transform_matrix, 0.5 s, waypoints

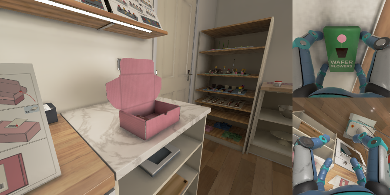R 411 -183 284, -1 0 -100, -88 48 1, 61, tips 0 -38 123, 38 0 123, 0 37 123, -37 0 123. L 212 719 17, 0 0 -100, 48 -87 0, 91, tips 0 52 123, 52 0 123, 0 -52 123, -52 0 123. Base. Head 24 14. Camera 162 38 256, 89 40 -24, 41 -91 0
right matrix: -0.476 -0.880 -0.009 0.411 -0.880 0.476 0.002 -0.183 0.003 0.008 -1.000 0.284; gripper: 0.061; thumb: 0.000 -0.038 0.123; index: 0.038 0.000 0.123; middle: 0.000 0.037 0.123; ring: -0.037 0.000 0.123
left matrix: 0.875 0.484 -0.001 0.212 0.484 -0.875 0.004 0.719 0.001 -0.004 -1.000 0.017; gripper: 0.091; thumb: 0.000 0.052 0.123; index: 0.052 0.000 0.123; middle: 0.000 -0.052 0.123; ring: -0.052 0.000 0.123
base: 0.000 0.000 0.000
head: 0.420 0.243

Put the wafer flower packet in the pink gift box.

right matrix: -0.476 -0.880 -0.004 0.411 -0.880 0.476 0.001 -0.184 0.001 0.004 -1.000 0.284; gripper: 0.062; thumb: 0.000 -0.037 0.123; ring: -0.038 0.000 0.123
left matrix: 0.875 0.484 -0.001 0.213 0.484 -0.875 0.004 0.719 0.002 -0.004 -1.000 0.016; gripper: 0.069; thumb: 0.000 0.040 0.123; index: 0.040 0.000 0.123; middle: 0.000 -0.040 0.123; ring: -0.040 0.000 0.123
base: 0.000 0.000 0.001
head: 0.418 0.243
